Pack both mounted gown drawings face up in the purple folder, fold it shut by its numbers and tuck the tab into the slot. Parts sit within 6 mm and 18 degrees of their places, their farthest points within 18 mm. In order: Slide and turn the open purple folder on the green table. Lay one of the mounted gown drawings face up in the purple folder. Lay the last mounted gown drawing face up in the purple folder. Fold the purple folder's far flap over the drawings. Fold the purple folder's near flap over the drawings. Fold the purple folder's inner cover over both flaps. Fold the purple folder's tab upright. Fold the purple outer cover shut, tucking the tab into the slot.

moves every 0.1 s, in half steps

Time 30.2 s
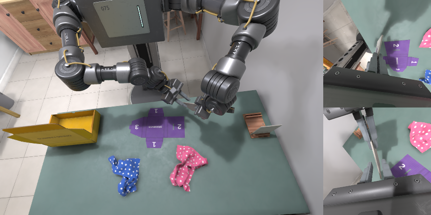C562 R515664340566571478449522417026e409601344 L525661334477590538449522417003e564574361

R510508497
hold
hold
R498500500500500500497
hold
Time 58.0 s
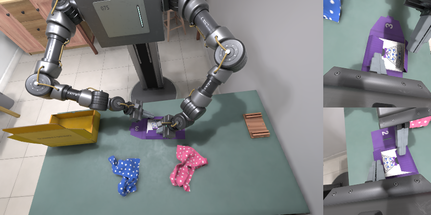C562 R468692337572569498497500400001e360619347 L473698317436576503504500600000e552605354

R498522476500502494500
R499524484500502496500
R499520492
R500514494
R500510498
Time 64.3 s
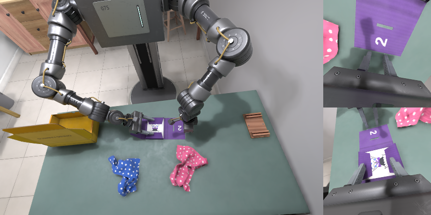C562 R467697325575566498497501400071e363623347 L515703323500600500504500600033e552595352

R498514504 L486506501
L484504501e498512500
L490500499e506518504
L494496498e506508504
L498494498
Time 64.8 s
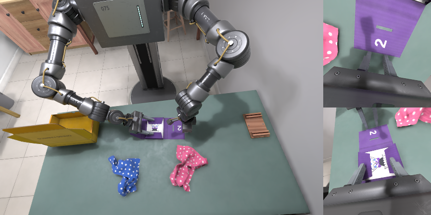C562 R467697325575566498497501400071e363623347 L513702323501600500504500600033e552597353

L504494498
L510500499
L510506499
L504510500
L494508498
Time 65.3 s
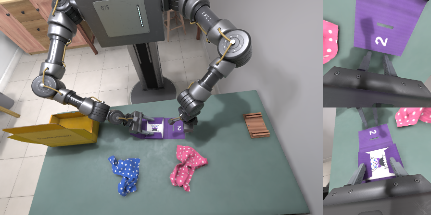C562 R467697325575566498497501400071e363623347 L514703323500600500504500600033e553597353

L488504499
L486504499
L488500499500500502500
L490496499501500508500
L494492498501500514500
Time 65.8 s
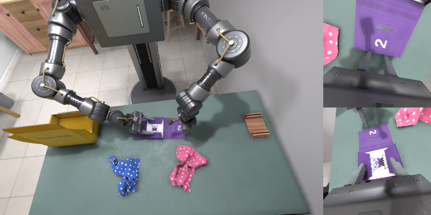C562 R467697325575566498497501400071e363623347 L513702323499600500504500600033e553597353

L494492500502500530500
L494492500503500544500
L494494498501500550500
L494496498501500550500
L494496498501500550500
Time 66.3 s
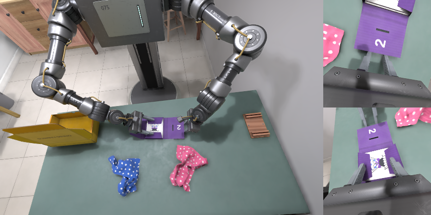C562 R467697325575566498496500400071e363623347 L512701323467594501504500600033e569601364

L494492498501500550500
L492486499501500550500
L488478499503500548540e520524523
L480472501502500534540
L472470502501500520540
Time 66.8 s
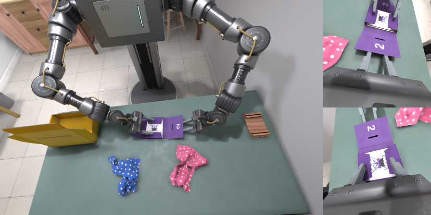C562 R467697325575566498496501400071e363623347 L509695323427569503504500600037e577608372

L462478500501500510540
L456490501500500504540
L454508501500500498534
L458518501499500492500
L460516501499500490500
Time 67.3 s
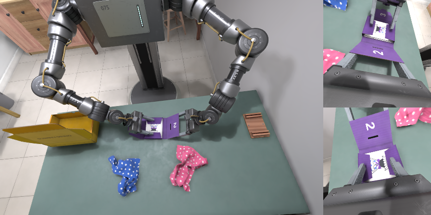C562 R467697325575566497496500400071e362623347 L499693323426567503504500600100e574610370

L460510501499500488500
L460496499499500486500
L456486501499502484500
L450484501499502484500
L444490500499500484500
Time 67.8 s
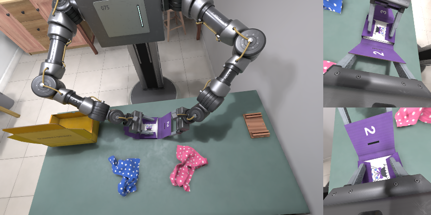C562 R467697325575566497496500400071e363623347 L488691324435576503504500600100e569606364

L448496499499500484500
L452504501497500486500
L462514502499500492500
L474516500500500496500
L486512499
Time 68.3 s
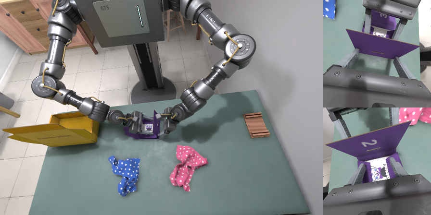C562 R467697325575566498497500400071e363623347 L476692324443582502504500600100e560606358

hold
hold
hold
hold
hold
L502502498
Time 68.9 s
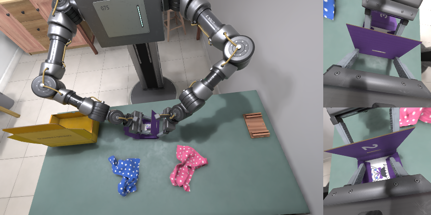C562 R467697325575566498497500400071e363623347 L476693324443582502504500600100e559606358

hold
hold
hold
R500512504500498494500 L500506502500498504500
R500512504499498486500 L502512504501496508500
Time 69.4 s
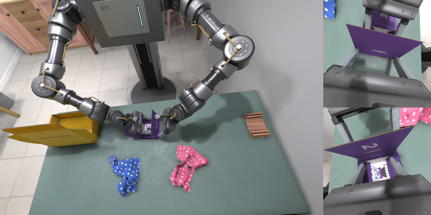C562 R467697325576564498497500400071e362624348 L476693324442581502503500600100e560607358

R498512504499500486500 L500514502501496510500
R498512504499500490500 L498514500501498510500
R498512502500500494500 L492510499
L488508499
L486506499
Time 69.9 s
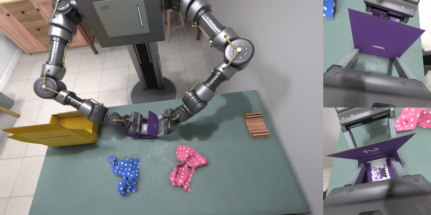C562 R467697325583556498497500400071e359629351 L475696325437578501502500600100e561611360

L488508499
L492510499
L498512498
hold
hold
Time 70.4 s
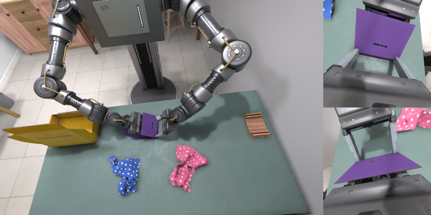C562 R467697325583556498497500400071e359629351 L473697325436577501502500600100e559612359

R498504502
R496494502498500504500
R488492501498500506500
R480494501501500510500
R474496500501500512500
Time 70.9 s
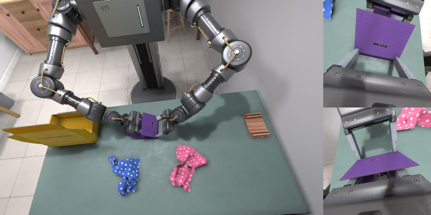C562 R465696326580560497497500400071e357626350 L473697325436577501502500600100e559612359

R472500498501500514500
R476502498501500512500
R482506499501498510500
R490514501
R498520500500500502500
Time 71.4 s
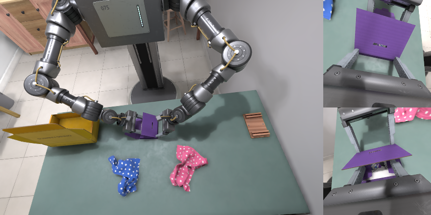C562 R459697326574567498497500400071e355622349 L473697325436577501502500600100e559612359

R500516500
hold
hold
L500502498500502496500
L498494498500502494500
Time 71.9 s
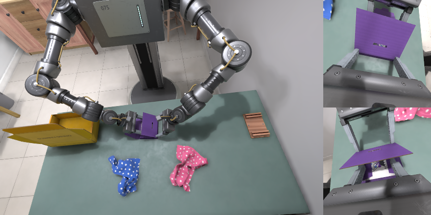C562 R459697325575566498497500400071e356622349 L473697325437578502502499600100e559612359

L490488499499502492500
L478484499499502492500
L472484500499500492500
L474484500500500494500
L484492501
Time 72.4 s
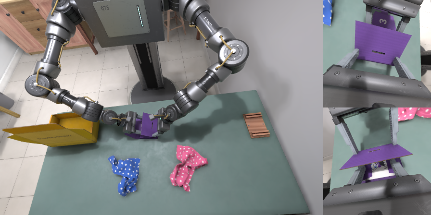C562 R459697325575566498497500400071e356622349 L468693325442582502502500600100e554608355

L494498500
hold
hold
R500498502
R500486502
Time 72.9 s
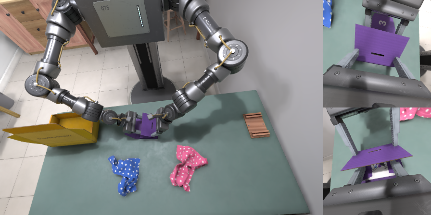C562 R459697326575567498497501400071e355622349 L467693325442582502503500600100e554608355

R498474500e494476494
R490470499
R462474500
R432480502500500502460 L500504502
R417486511503496510460 L500510502
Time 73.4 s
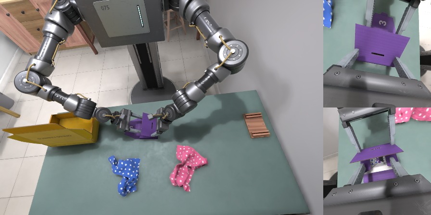C562 R451691326574568498497500400071e347616350 L468693325442582502503500600100e554608355

R421490519505492520460 L500518502
R450492525511488539460 L502524502
R468498526516486559460 L502526502
R452504505510490569471 L502518500500500500500
R425514483501498570500
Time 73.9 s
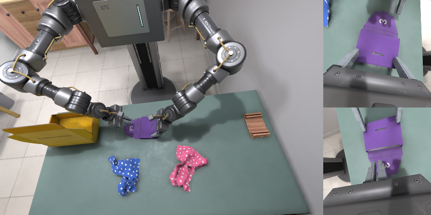C562 R435689331541591510504509400000e354598344 L467696325442581502503500600100e553610355

R412524474490504565500e581444477
R416532475486508557500
R445538484488506539500
R475538492493502520500
R492526497497502510500
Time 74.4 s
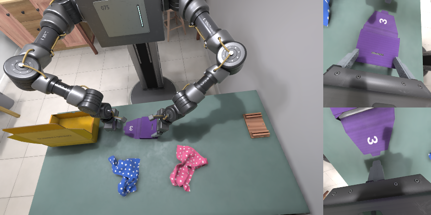C562 R418697326502600501498501400000e369593340 L467696325442581502503500600100e553610355

hold
hold
hold
hold
R502502498
hold
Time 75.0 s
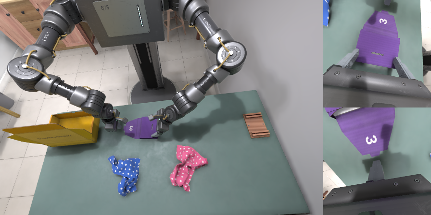C562 R418698326500600500497500400000e371593340 L467696325442581502503500600100e553610355

hold
R500502496
hold
hold
R504514500
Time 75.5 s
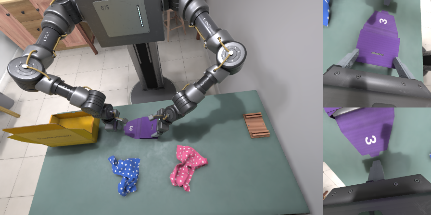C562 R418699326500600500497500400000e371593340 L467696325442581502503500600100e553610355

R508524499
R506524498
R504518496
R510512497
R514506499
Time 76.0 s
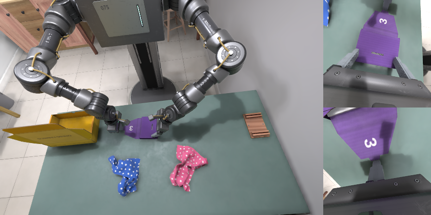C562 R419703326499600500497500400000e373597340 L467696325442581502503500600100e553610355

R516504499
R512502497
R506498498
R504496498
R498496498500498504500
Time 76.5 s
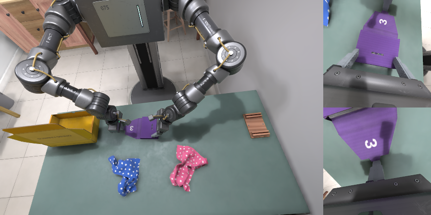C562 R421702326499600500497500400000e374597340 L467696325442581502503500600100e553610355

R492498499501498512500
R492502499501500520500
R496502500502500528500
R500502500500500528500
R504502498500500524500
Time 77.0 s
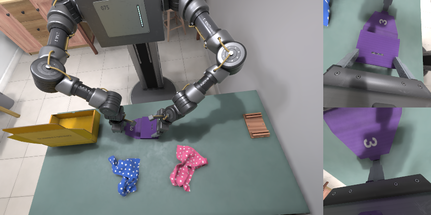C562 R419702326478598500498500400000e388596340 L467696325442581502503500600100e553610355

R506504498501500514500
R508504497
R510504497500500500500
R512504499
R510502499
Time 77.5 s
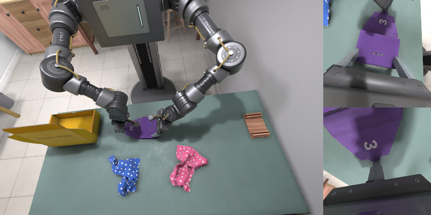C562 R421702326473596500497500400000e395597341 L467696325442581502503500600100e553610355

R508500499
hold
R510498499
R510498499
R512498499
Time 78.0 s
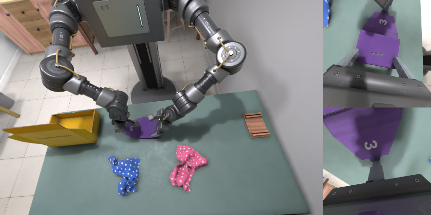C562 R421701326473596500497500400000e395597341 L467696325442581502503500600100e553610355

R512498499
R514500499
R514502499
R516506499
R512506499
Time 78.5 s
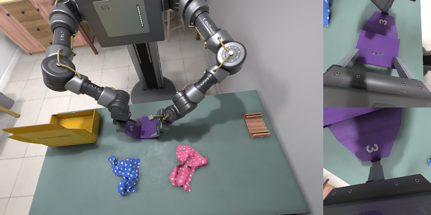C562 R424701326474596500498500400000e397596341 L467696325442581502503500600100e553610355

R510506497
R508506497
R506508500
R498500498500500496500
R490494499499500490500
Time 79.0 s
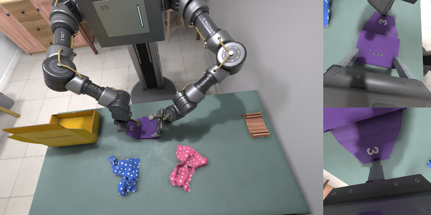C562 R424701326476597500498500400000e397597341 L467696325442581502503500600100e553610355

R484496499501500480500
R486500499500500470500
R488506499500500470500
R494508498500500474500
R498506498499500484500
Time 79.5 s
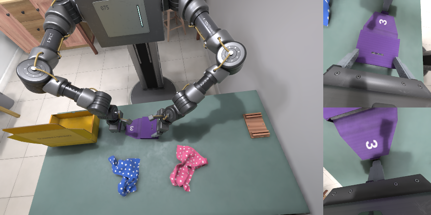C562 R421702326499600500498500400000e376596340 L467696325442581502503500600100e554610355

hold
hold
hold
R504502500502502500500
R508504499
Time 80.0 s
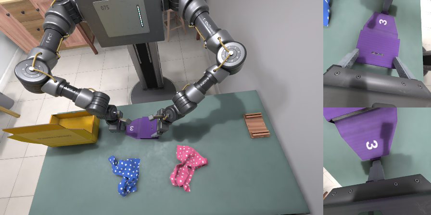C562 R422702326500600500497500400000e374597340 L467696325442581502503500600100e553610355

R510508499500502500500
R508512499
R510508499
R512506499
R512504499
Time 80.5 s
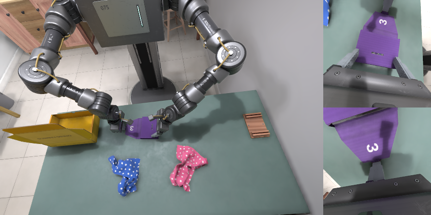C562 R423703326499600500496500400000e376598340 L467696325442581502503500600100e553610355

R512502497
R512496497499500492500
R512492499501500484500
R510492499500500468500
R512494499499498454500
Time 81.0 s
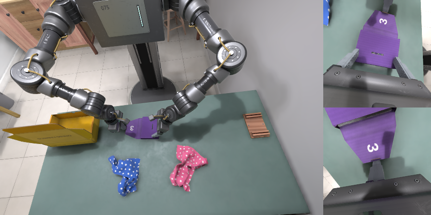C562 R424701326514599499496500400000e368598341 L468696325442581502503500600100e554610355

R512494499499498446500
R512494499498500444500
R512496499499500446500e403546542
R512496499499500446500e417548545
R510492499499500446500
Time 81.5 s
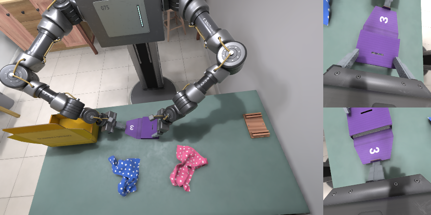C562 R427700326560580498497501400000e340609351 L468696325442582502503500600100e554610355

R508486497497500452500
R514474497498500466500
R520470497499500482500
R526478496
R526492496
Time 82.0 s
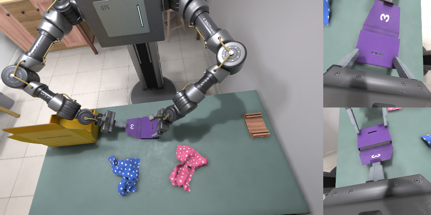C562 R431694326575566497497500400000e333615357 L468696325442582502503500600100e554610355

R518498499
hold
hold
hold
hold
R512494497500500504500
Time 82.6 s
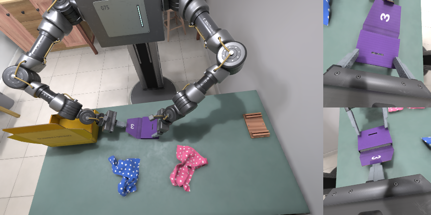C562 R433694326575566497497500400000e334615356 L468696325442582502503500600100e554610355

R526484496501500508500
R540480495501500512500
R546480497501500514500
R550484497501500514500
R552490497501500514500
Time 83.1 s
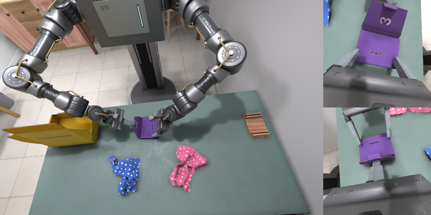C562 R445689325567574498497500400000e344610349 L468696325442582502503500600100e554610355

R552498495501500514500
R552506497501500516500
R546514497501500514500
R540522495501500510500
R526524498500500506500
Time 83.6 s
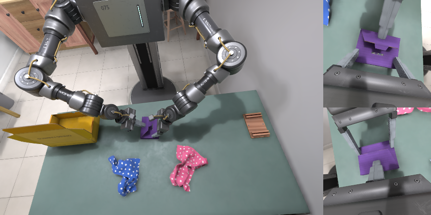C562 R456691325558581498497500400000e362608343 L468696325442581502503500600100e554610355

R514522499
R504514498
hold
R500504498
hold
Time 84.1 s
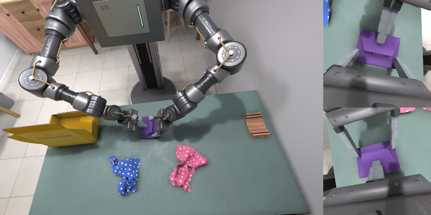C562 R458694325558582498497500400000e364609343 L468696325442581502503500600100e554610355

hold
L502512502
R498504498 L504510502
L508510501
R498504500 L510510501
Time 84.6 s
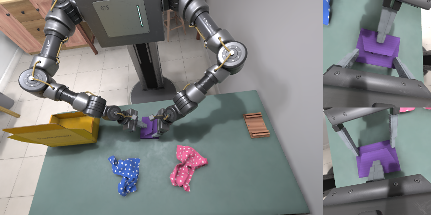C562 R458694325558582498497500400000e364610343 L468696325442581502503500600100e554610356

hold
hold
hold
R498502500 L504510502
R496502500 L506510502
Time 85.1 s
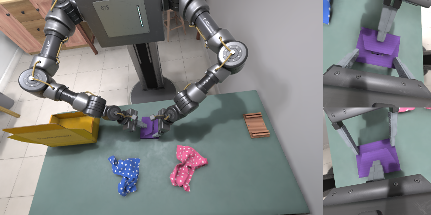C562 R457694325558582498497500400000e364610343 L469696325442581502503500600100e555610356

R498504498
hold
R500504498
hold
hold
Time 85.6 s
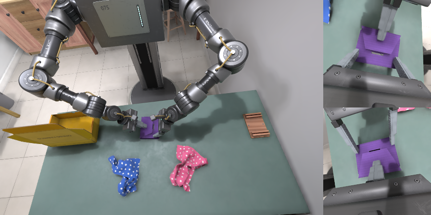C562 R457695325558582498497500400000e364610343 L470696325442581501503500600100e555610356

hold
R504502500
R506502500 L498508500
R506504500
R504504500
